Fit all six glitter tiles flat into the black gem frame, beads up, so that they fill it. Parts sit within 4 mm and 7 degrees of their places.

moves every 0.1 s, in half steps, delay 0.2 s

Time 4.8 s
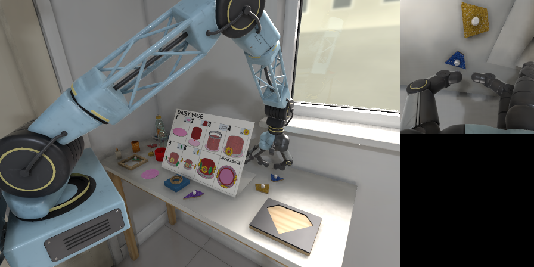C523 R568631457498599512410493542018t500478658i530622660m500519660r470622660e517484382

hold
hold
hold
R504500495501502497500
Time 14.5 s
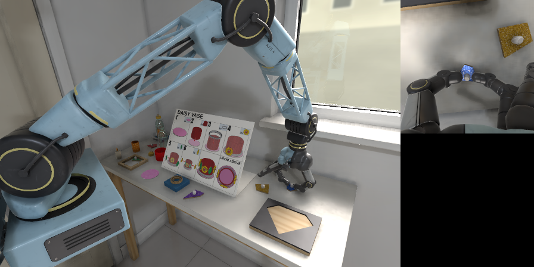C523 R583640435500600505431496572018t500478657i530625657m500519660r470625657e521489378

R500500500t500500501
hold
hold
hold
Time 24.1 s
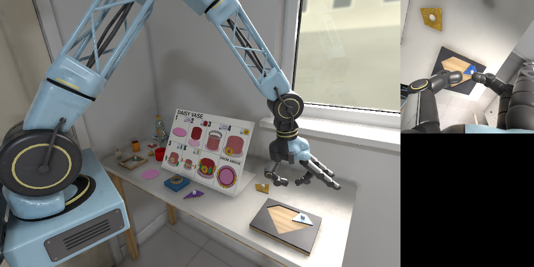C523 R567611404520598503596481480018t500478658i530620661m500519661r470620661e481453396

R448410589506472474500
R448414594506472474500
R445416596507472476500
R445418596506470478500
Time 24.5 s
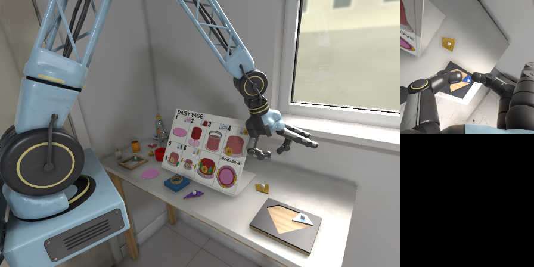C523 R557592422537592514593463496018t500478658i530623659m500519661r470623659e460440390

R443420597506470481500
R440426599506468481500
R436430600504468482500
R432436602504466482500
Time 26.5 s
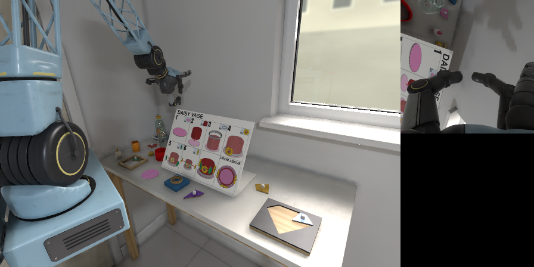C523 R468560513527569567515428567018t500478658i530623658m500519661r470623659e419431390

R389558555486466491500
R394566557483466489500
R403576559478468489500
R414586560475472488500
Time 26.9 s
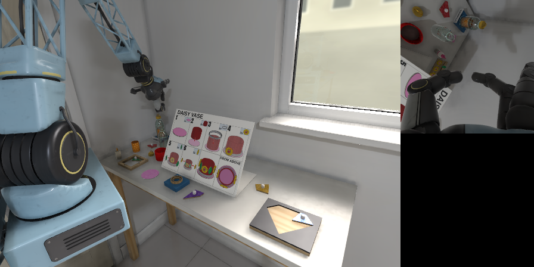C523 R445571524516573567493434574018t500478658i530623658m500519661r470623659e416436402

R428596560470476487500
R442604556467480486500
R456606553465484485500
R469608548465488485500
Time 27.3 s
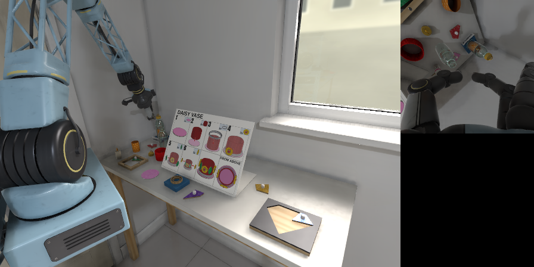C523 R427588536511583555472449581018t500478658i530623658m500519661r470623659e408446420

R476604545467492486500e474594596
R482598539471494488500
R489586531475496488500
R494572523479498491500
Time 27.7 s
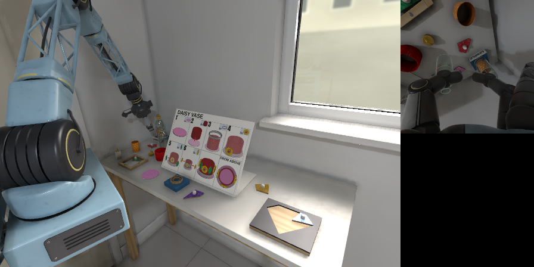C523 R419610545516593534460474588018t500478658i530623658m500519661r470623658e400464441

R493562517486498494500
R499556514491498496500
R499550507494498497500
R497538504
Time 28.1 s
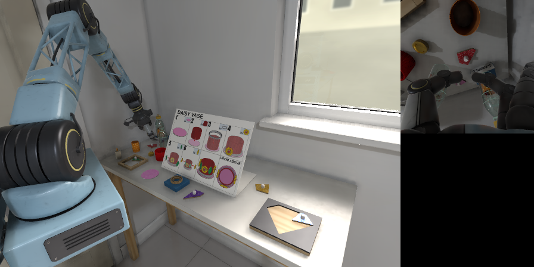C523 R417626551521596520457491590018t500478658i530623658m500519661r470623658e398480454

R501526502
hold
hold
R499500498
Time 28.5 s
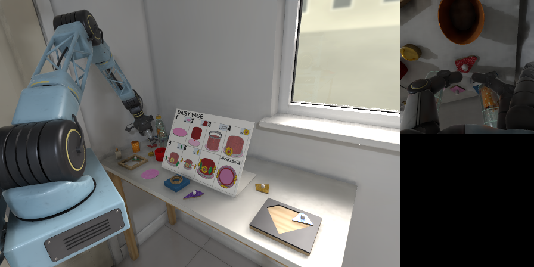C523 R417634552523596517456494590018t500478658i530623658m500519661r470623658e397487458

hold
hold
hold
hold
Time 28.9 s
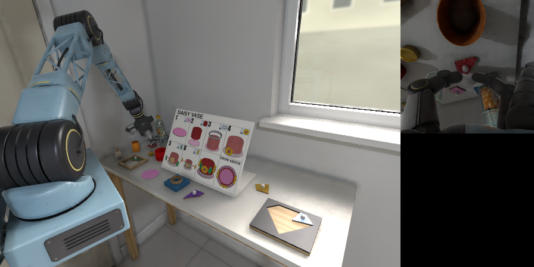C523 R417635552523596517456494590018t500478658i530623658m500519661r470623658e397487458

R498500496
R495500491
R493502490
R493502490498500501500
R497506495
R501510497
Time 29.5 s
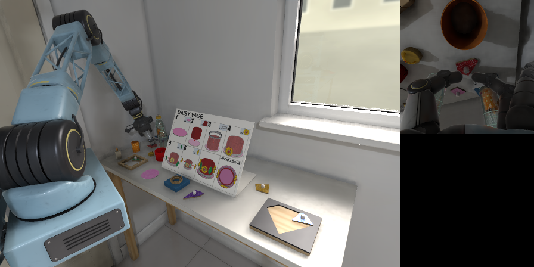C523 R416635550523596518456494590018t500478658i530623658m500519661r470623658e396486458

R501512497
R499512498
R500512500
R501512502
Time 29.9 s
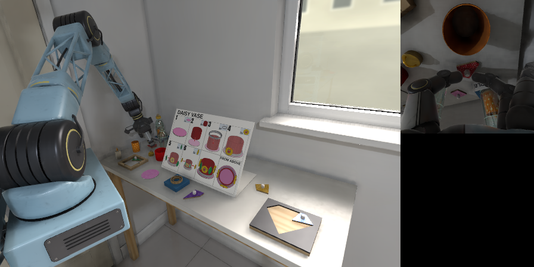C523 R416637550522596517456495590018t500478658i530623658m500519661r470623658e396487458

R504510503
R506508503
R509506504
R500500500
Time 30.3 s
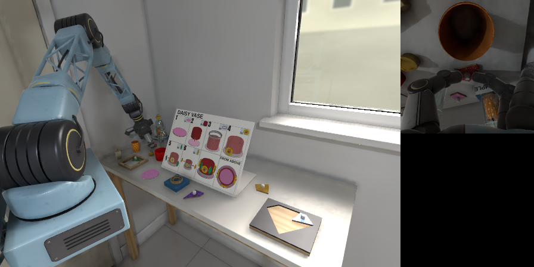C523 R416640550522596516456495590018t500478658i530623658m500519661r470623658e396489459

R496498497
hold
hold
hold
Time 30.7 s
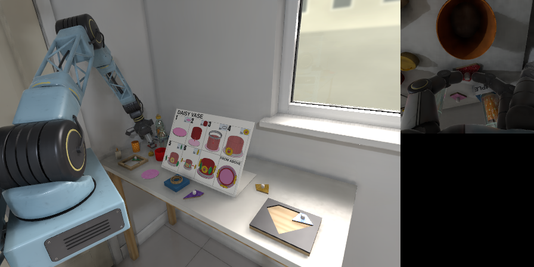C523 R416640550522596516456495590017t500479658i530623658m500519660r470623658e396489460

hold
R503498501
hold
R504498503
R503500501
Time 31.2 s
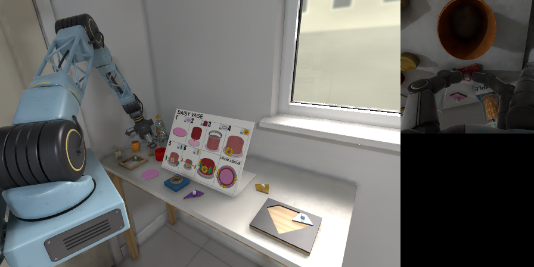C523 R417640550522596517456495590017t500479658i530623658m500519660r470623658e396489459

hold
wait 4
Rt500503500m500496500
Rt500505500m500494500
hold
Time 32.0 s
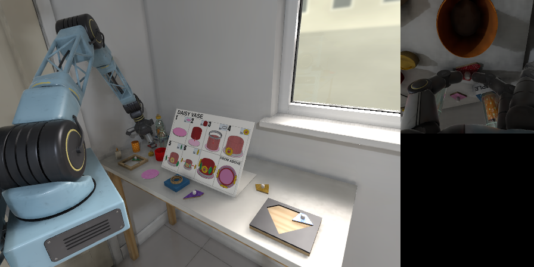C523 R417640550522596517456495590017t500479658i530623658m500519660r470623658e397489460

Rt500504500m500494500
Rt500500499i500501499m500498498r500501499
Ri500499501m500497498r500499501
Ri500497502r500497502
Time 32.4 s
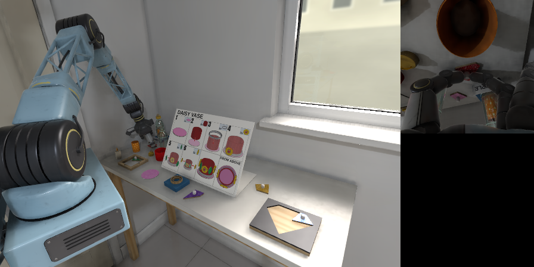C523 R417640550522596517456494590009t500482658i530623658m500515661r470623658e397489460

R500502500i500497503r500497503
R500496500t500502500i500497502
R500486500i500495504r500495504
R502468499503500501500i500496503r500497502
R503452496505502502500t500502499i500495503
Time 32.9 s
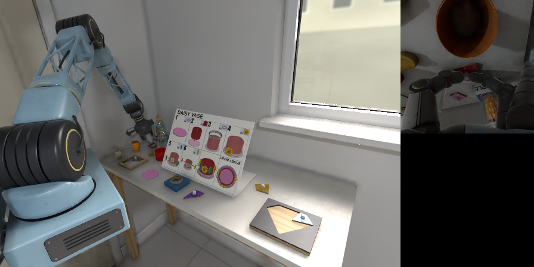C523 R417640550522596517456495590010t500481658i530620661m500514660r470620661e397489460

R504440495511504503500r500498501
R503438494514504504500i500498501r500497502
R507438492516504505500
R508442489519506506500
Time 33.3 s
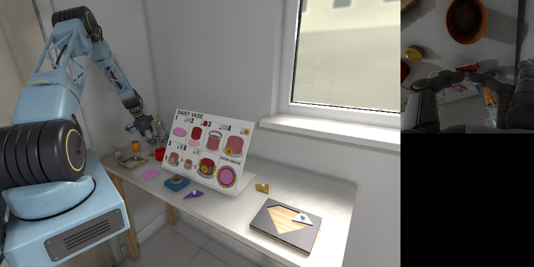C523 R417631550521596520457490590009t500482658i530613666m500514660r470616664e397482456

R509444488520506507500
R509446488520506507500
R512444489520506507500
R512444489520506507500
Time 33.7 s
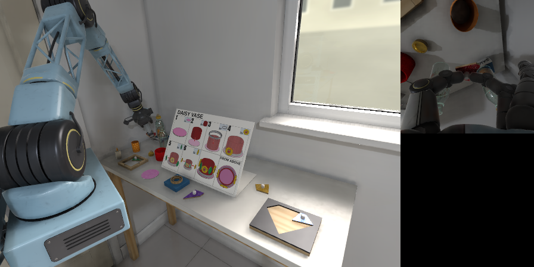C523 R418619548518593532461477589009t500482658i530613666m500514660r470614666e398471447

R517440484523508508500
R522434481526510511500
R530420475530512513500
R541406467535516518500
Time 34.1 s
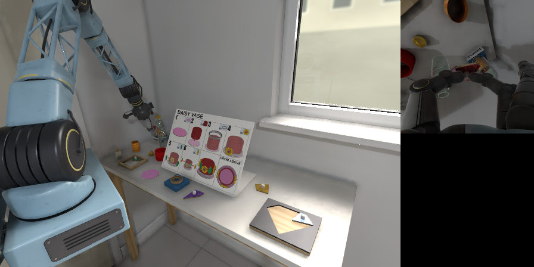C523 R421608546515588544467462587009t500482658i530613666m500514660r470614666e400461439

R554398457536522519500
R566396451534526520500
R580400446529526521500
R591408442524528519500
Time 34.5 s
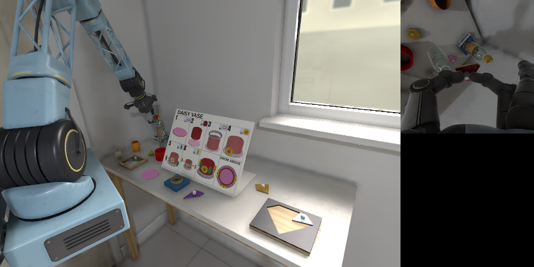C523 R429590541512578562482440578009t500482658i530613666m500514660r470613666e407448424

R600418437519530519500
R602428436515530519500
R611438436512532518500
R616446433509532518500
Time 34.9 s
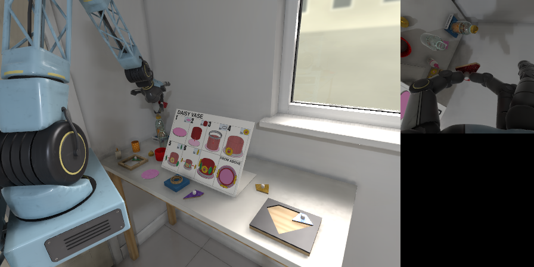C523 R446570529515567573506426567009t500482658i530613666m500514660r470613666e418437405

R613458432506532515500
R614468429503532514500
R611478429500530513500
R606484427499530512500
